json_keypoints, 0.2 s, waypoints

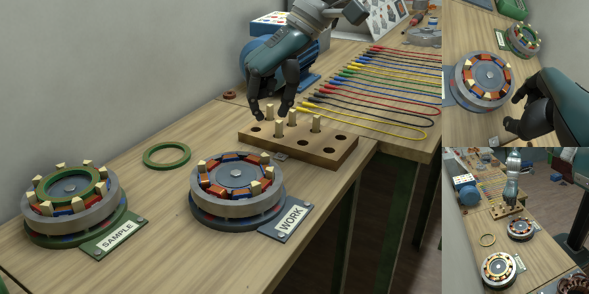R 487 -94 126, 0 1 -100, 63 78 1, 12, tips 15 27 124, 15 66 125, 7 43 70, -10 40 63, -22 39 58. Base. Camera 180 420 418, 54 -66 -51, -79 -60 -6
{"arm": {"points": [486.7, -95.1, 245.6, 476.7, -106.7, 125.5, 497.1, -81.6, 125.7], "thumb": [15.0, 27.4, 124.4], "index": [15.2, 66.5, 125.1], "middle": [6.7, 43.1, 69.5], "ring": [-10.0, 40.1, 63.2], "little": [-21.7, 38.9, 57.9]}, "base": [0.0, 0.0, 0.000]}

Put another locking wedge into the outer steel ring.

{"arm": {"points": [501.8, -159.6, 246.1, 488.2, -166.5, 126.0, 516.5, -150.8, 126.2], "thumb": [15.0, 27.5, 124.4], "index": [14.7, 66.8, 124.7], "middle": [6.7, 43.1, 71.2], "ring": [-10.0, 40.0, 65.2], "little": [-20.7, 38.8, 59.8]}, "base": [0.1, -0.1, 0.000]}
